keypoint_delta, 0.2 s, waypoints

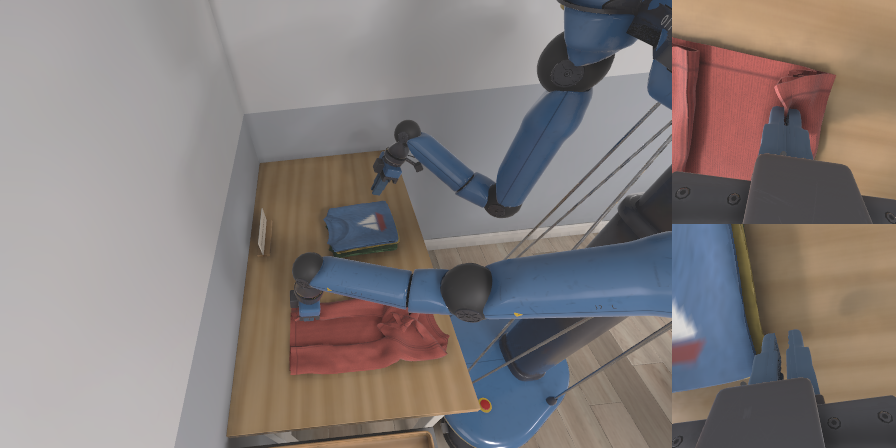R 90 733 776, -37 93 -4, -12 -1 99, 10. L -125 794 363, -14 99 -1, -10 0 100, 3. Base. Camera 815, -5 76 65, 100 6 0

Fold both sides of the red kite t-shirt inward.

R513475494493498501491497501 L500500500500501495499500504 B500500500
